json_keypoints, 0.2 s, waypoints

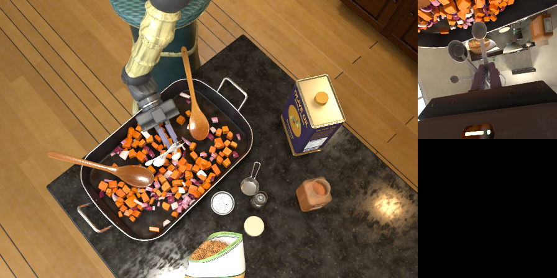R 576 125 190, 76 49 -42, -54 84 1, 11. Camera 940 237 1239, -35 -1 -94, -5 100 1
{"arm": {"points": [484.8, 65.8, 240.4, 584.7, 112.1, 190.3, 567.9, 138.2, 190.5]}}

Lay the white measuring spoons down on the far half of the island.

{"arm": {"points": [494.0, 120.2, 271.7, 583.4, 146.1, 195.3, 575.9, 164.7, 195.4]}}
